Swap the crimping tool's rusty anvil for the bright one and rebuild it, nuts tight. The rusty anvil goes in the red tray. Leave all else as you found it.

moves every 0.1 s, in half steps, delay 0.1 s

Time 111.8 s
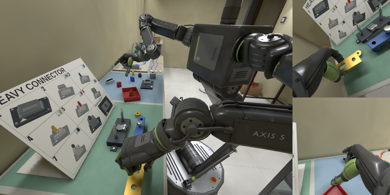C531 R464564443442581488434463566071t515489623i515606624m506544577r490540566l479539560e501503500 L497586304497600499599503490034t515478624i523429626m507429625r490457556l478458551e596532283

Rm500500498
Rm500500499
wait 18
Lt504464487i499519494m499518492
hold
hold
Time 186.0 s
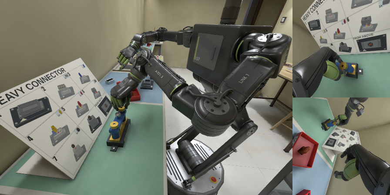C531 R465563444443581488497483402033t515513624i515580626m506543574r490540566l478539560e532523536 L476580364498600501589501546012t515472624i515435625m507455563r490457556l478459551e544550316

L502504499496598497500
L503504498497608499500
L503502498498604501500e534472454
L502504499500596500500
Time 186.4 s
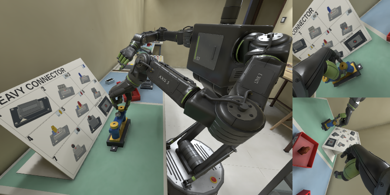C531 R465563443443581488497483402033t515513624i515580626m506543574r490540566l478539560e532523536 L476580364499600499599500484012t515472624i515435625m507455563r490457556l478459551e551547307

L502504499500592500500
L501504497500586500500t501483495i503517495
L501502497500556500500t500494499i501506499
L503502496501518502500t500501500i500499500
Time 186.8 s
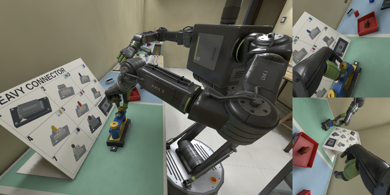C531 R465563444443581488497483402033t515513624i515580626m506543574r490540566l478539560e533523536 L476579365499600499569500427012t516472624i515435625m507455563r490457556l478459551e552542303

L504506495509476511500t500503500i500497500
L509510495519442521500t500504500i500495500
L517510497522428527500t499510500i500490500m500501505r500501502l501502502
L523506501517430530500t499508500m500501506r500502506l500502505
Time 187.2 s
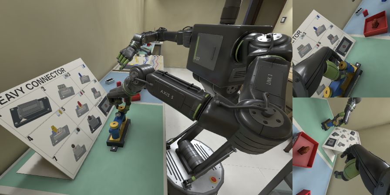C531 R465564443443581488497483402033t515513624i515580626m506543574r490540566l478539560e532523536 L476581364488599505584513447018t516476624i515430625m507455563r490457556l478459551e558545300

L527506503513432532500m499500506r500502504l500501504
L526504506511442528500t500501500i500499500m499500506r500503504l500499504
L525500516506468515500m500500505r500502504l501500504
L528496521i500507500m500500504l501501504
